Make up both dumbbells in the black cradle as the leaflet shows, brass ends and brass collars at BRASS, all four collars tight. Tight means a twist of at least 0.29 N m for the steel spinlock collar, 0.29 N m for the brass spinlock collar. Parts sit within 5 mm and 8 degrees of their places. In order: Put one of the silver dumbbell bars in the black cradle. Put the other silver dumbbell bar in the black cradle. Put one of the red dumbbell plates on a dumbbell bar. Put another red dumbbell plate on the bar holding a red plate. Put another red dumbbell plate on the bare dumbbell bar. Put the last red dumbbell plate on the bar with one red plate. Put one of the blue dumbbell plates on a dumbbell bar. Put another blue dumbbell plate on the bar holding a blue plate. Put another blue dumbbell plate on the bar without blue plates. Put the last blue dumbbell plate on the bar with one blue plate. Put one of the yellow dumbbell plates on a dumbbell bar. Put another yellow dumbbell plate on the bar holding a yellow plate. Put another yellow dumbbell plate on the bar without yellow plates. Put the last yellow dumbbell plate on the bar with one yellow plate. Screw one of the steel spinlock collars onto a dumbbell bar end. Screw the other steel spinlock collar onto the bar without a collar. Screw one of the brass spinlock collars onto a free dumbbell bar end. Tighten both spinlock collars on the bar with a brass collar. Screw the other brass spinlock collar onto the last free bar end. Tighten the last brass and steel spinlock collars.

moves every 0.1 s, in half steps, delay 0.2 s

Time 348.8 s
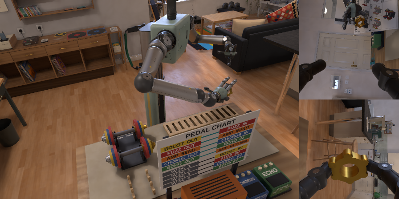C536 R600681507567527570522404516040t500470645i523578645m500528646r477577645e481627462 L635674599472496404499600497063t500541645i523400632m500461646r477398629e589669710

R471476528522488476500
R477482523518490481500
R484486518512492486500
R490492510507496492500
hold
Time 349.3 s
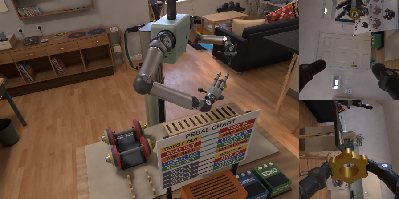C536 R593674514562499579500400499040t500470645i523578645m500528646r477577645e479630463 L635674599472496404499600497063t500541645i523400632m500461646r477398629e589669710

R498498501
hold
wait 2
B498498497
B492491488
B483481475
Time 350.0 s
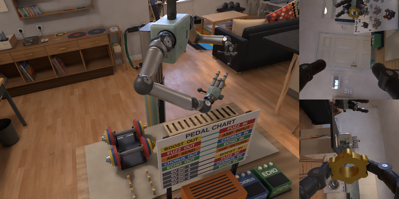C536 R593674514561497579498400497040t500470645i523578645m500528646r477577645e479631463 L635674599472496404499600497063t500541645i523400632m500461646r477398629e589669710

B473472463
B465464452
B460459446
B457456441
B456456440
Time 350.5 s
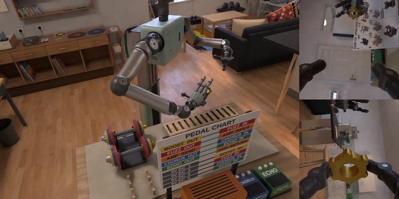C536 R562674499571497571498400498040t500470645i523578645m500528646r477577645e449630463 L615674578459496409498600497063t500541645i523400632m500461646r477398629e585669697

B458458441
B462462447
B468467455
B475474465
B484483477
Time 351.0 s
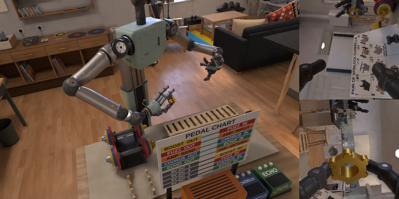C536 R508674483584497554497400498040t500470645i523578645m500528646r477577645e389631472 L576673549441497419498600497063t500541645i523400632m500461646r477398629e572669671

B494492490
B499492492
B500482483
B498468469
B496456458
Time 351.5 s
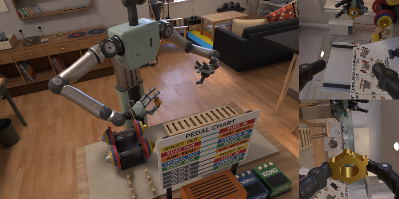C536 R492674480588497548498400498040t500470645i523578645m500528646r477577645e368631478 L565674541436496423497600497063t500541645i523400632m500461646r477398629e566669662

B494447449
B493441444
B493438441
B493440442
B494445446
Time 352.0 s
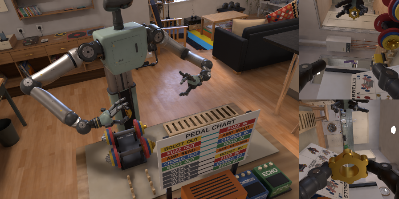C536 R453674463594497534497400499040t500470645i523578645m500528646r477577645e330631481 L534673512425497434497600498063t500541645i523400632m500461646r477398629e555669630

B495451452
B496461462
B497474474
B499487487
hold
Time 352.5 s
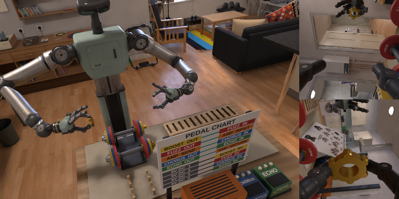C536 R401674451599496515496400499040t500470645i523578645m500528646r477577645e287631492 L490673483413497451497600499063t500541645i523400632m500461646r477398629e536669596

hold
hold
hold
hold
hold
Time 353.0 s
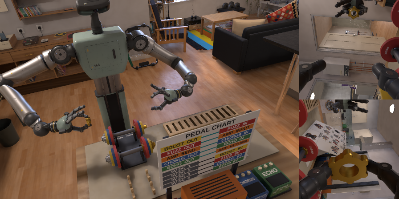C536 R400674451599497514497400499040t500470645i523578645m500528646r477577645e282631494 L490674482412496452496600498063t500541645i523400632m500461646r477398629e534669593

hold
hold
R526500508493500498500 L486500495507500502500
R551502514484500495500t500523492i500501500m500467487r500501499 L465502487515500506500
R576504519477500493500t500526491m500463485 L444506477523500507500
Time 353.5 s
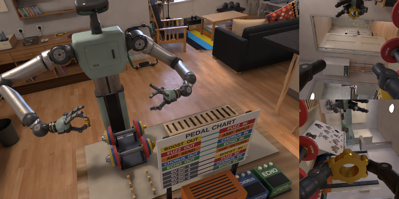C536 R399674451599497513497400500040t500470645i523578645m500528646r477577645e282631494 L488674482413497452497600499063t500541645i523400632m500461646r477398629e534669593

R591506523470500491500m500463484 L432506472530500509500
R604506526467500490500i500499500 L427508468533500510500
R605506525467502490500t500527490 L426508466533500510500
R606506526467502490500 L426508466533500510500
R598506525467502490500 L429506471530498509500
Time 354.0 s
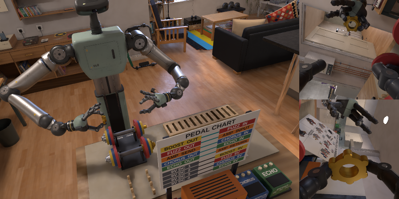C536 R423676456599492515489404525039t500470645i523578645m500527646r477578645e291644487 L472676474412502452489596524063t500541645i523400632m500461646r477398629e528676586

R580504521474500492500e557540469 L443504479526498508500
R555502515481500495500e542524475 L461502485519500505500
R527500509 L479500493
L492500499
R500498503
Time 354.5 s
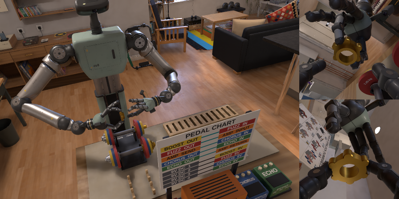C536 R444678461598489517482413547039t500471644i523578645m500527646r477578645e305657479 L457678467412507452482587546063t500541645i523400632m500461646r477398629e522683576

hold
L498498501
L492496493501498502500
L483494485504498502500
L476494486
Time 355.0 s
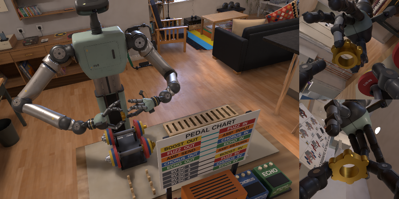C536 R444678461598489517482413547039t500471644i523578645m500527646r477578645e306658479 L456678467412507452482587546063t500541645i523400632m500461646r477398629e521684575

L476496488500498500500
L474498492
L478498494
L486498498
hold
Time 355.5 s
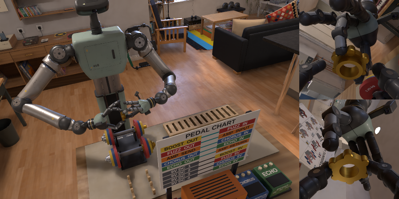C536 R444678461598489517482413547039t500471644i523578645m500527646r477578645e306658479 L450677463413507451480586547063t500541645i523400632m500461646r477398629e518686571

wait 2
Lt500497500i500497497m500503500
Lt500493500m500507500
L500498503t500490500m500510500
Lt500488500m500511500
Lt500488500m500512500
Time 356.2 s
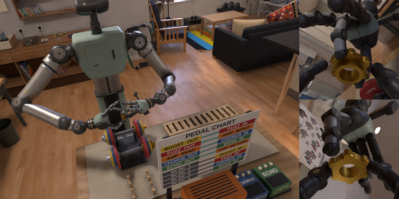C536 R444678461598489517482413547039t500471644i523578645m500527646r477578645e306658479 L449677462413507451480586547055t500537645i523401632m500465646r477398629e517687571

Lt500498499m500504499
Lt500490497i500499499m500517495r500503503
Lt500481493i500502501m500530488r500505504
Lt500475491i500505504m500536484r500506505
Li500505504m500534485r500506505
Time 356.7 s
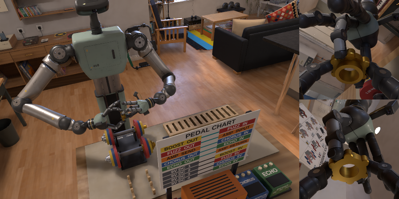C536 R444678461598489517482413547039t500471644i523578645m500527646r477578645e306658479 L449677462413507451480586547041t500531645i523402633m500473646r477399630e517687571

Lt500474491i500504503m500537484r500506505
Lr500507505
Li500502501r500507504
Li500502501r500507504
Lr500507504
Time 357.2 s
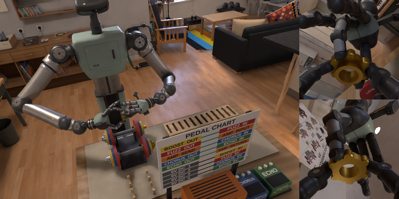C536 R445678461598489517482413547039t500471644i523578645m500527646r477578645e306658479 L449677462413507451480586547039t500529644i523409639m500473646r477408638e517687571

Rt500514496m500480494 Li500504502r500507504
Rt500501500m500499500 Li500505503r500507504
Rt500499500m500501500 Li500505503r500507503
hold
Rt500500499
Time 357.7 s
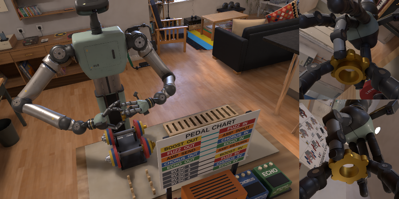C536 R444678461598489517482413547042t500469645i523578645m500528647r477578645e306658479 L449677462413507451480586547039t500530644i523415642m500473646r477419644e517687571

Rm500501500
Rt500496500i500502499m500505500r500502499
Rt500492500i500512494m500509500r500512494
Rt500488500i500514492m500510500r500517491
Rt500493500i500516490
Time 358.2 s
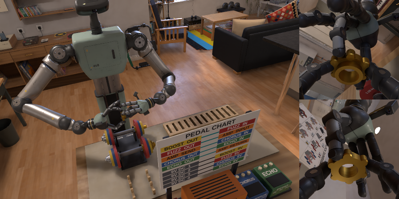C536 R444678461598489517482413547048t500466644i523579644m500531647r477579644e306658479 L449677462413507451480586547039t500530644i523417643m500473646r477423645e517687571

Ri500514490r500512491
Ri500511492r500506495
R492498499 L506498505
R478498494r500504496 L517498509
R463500491 L530498512
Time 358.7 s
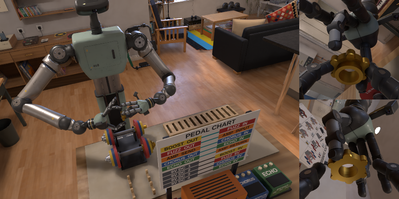C536 R444678461598489517482413547064t500458644i523600631m500540647r477597634e306658479 L449677462413507451480586547039t500530644i523417643m500473646r477423645e517687571

R447500488i500501499 L537498515
R430500481r500505495 L550500519
R410502476 L569500527
R404506481504500502500 L580502534
R414512491514500505500 L580510541
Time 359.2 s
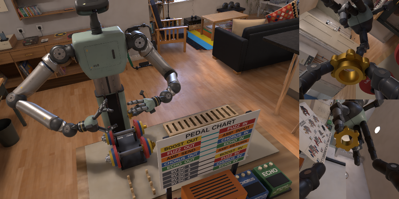C536 R430678456598489516482413547064t500458644i523602629m500540647r477597634e299653482 L460677466413507451480586547039t500530644i523417643m500473646r477423645e522684575

R426518502525500506500 L576518549
R439522512532500508500 L570524554496502498500
R445526517536500510500 L560532557493502498500
R446530519537500512500 L549544560493502498500
R452536520536500510500 L537558557493502498500
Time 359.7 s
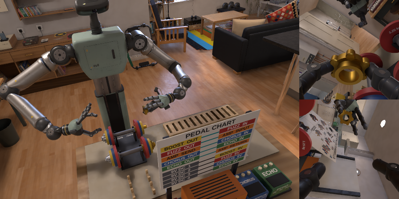C536 R409683456599492514488405529064t500458644i523603629m500540647r477598633e288643490 L480682478413507451481587545039t500530644i523417643m500473646r477423645e530675588

R464546518535500509500 L524570544
R475564517526500508500 L512582529497500500500
R488588514 L501588514
R501602512503500500500e531558488 L491588505
R513606510 L483588498
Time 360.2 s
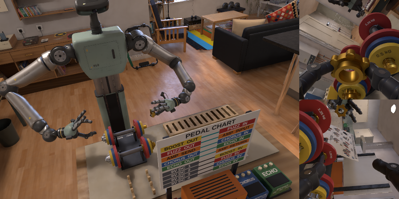C536 R399696460599497512497400500064t500458644i523603629m500540646r477598633e285641495 L488700490413505452482589541039t500530644i523417643m500473646r477423645e532669596

R518590506 L485578497
R515570506 L489560499
R509540505 L491536502
R502516506 L494514502
hold
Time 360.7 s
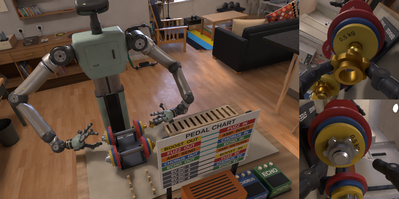C536 R402719462599496512496400500064t500458644i523603629m500540646r477598633e294657493 L485720489413505452482589541039t500530644i523417643m500473646r477423645e530674588

hold
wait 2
L501498502
R498498501 L501498502
hold
L500498500
